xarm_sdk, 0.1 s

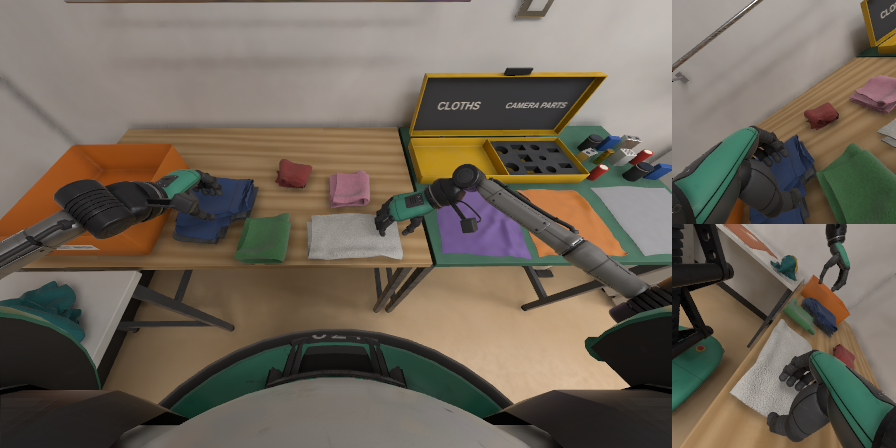R 409 -160 45, -1 7 -100, 0 100 7, 46, tips 15 16 124, 21 77 125, 4 78 126, -12 77 122, -27 79 109. L 415 286 161, 20 -10 -97, -98 2 -21, 46, tips 15 -16 124, 21 -77 125, 4 -78 125, -12 -78 121, -27 -80 109. Base. Head 0 54. Camera 93 0 572, 54 0 -84, 0 -100 0
right.set_servo_cartesian([409.3, -160.2, 44.5, 175.9, -0.5, 179.9])
right.set_gripper_position(410)
right.move_thumb(15.1, 16.2, 124.2)
right.move_index(21.2, 77.4, 125.4)
right.move_middle(4.2, 77.5, 125.6)
right.move_ring(-12.4, 77.5, 121.6)
right.move_little(-27.2, 79.3, 109.1)
left.set_servo_cartesian([415.5, 285.5, 161.3, -168.0, -5.6, -92.2])
left.set_gripper_position(411)
left.move_thumb(15.2, -16.1, 124.1)
left.move_index(21.1, -77.5, 125.2)
left.move_middle(4.1, -77.5, 125.2)
left.move_ring(-12.3, -77.8, 121.3)
left.move_little(-27.2, -80.0, 109.2)
base.move(0.0, 0.0, 0.0)
head.move(0.0, 54.3)

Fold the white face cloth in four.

right.set_servo_cartesian([410.4, -159.1, 38.2, 175.6, -0.5, 179.9])
right.set_gripper_position(408)
right.move_thumb(15.2, 16.0, 124.2)
right.move_index(21.2, 77.5, 125.4)
right.move_middle(4.2, 77.6, 125.6)
right.move_ring(-12.4, 77.6, 121.6)
right.move_little(-27.3, 79.5, 109.1)
left.set_servo_cartesian([415.5, 285.4, 161.4, -168.0, -5.6, -92.2])
left.set_gripper_position(409)
left.move_thumb(15.3, -15.9, 124.2)
left.move_index(21.0, -77.5, 125.2)
left.move_middle(4.2, -77.6, 125.2)
left.move_ring(-12.3, -77.5, 121.3)
left.move_little(-27.2, -80.1, 109.2)
